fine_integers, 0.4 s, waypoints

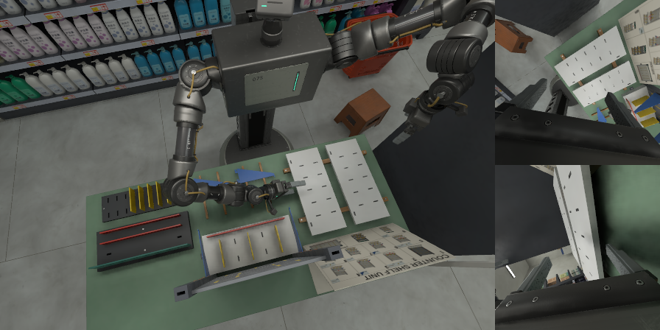R 422 53 50, 0 96 -29, 0 -29 -96, 103. L 381 379 378, 0 0 -100, 71 -70 0, 110. Base. Camera 667 -220 1109, -35 8 -93, 23 97 -1
42226,5327,4977,-18654,-25,-10,10301,38062,37950,37800,28990,12069,-14,11000,0,0,0

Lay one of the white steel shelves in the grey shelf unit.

42281,10468,4228,-18665,-89,-5,10301,38079,37961,37789,28990,12068,-17,11000,1,-1,2
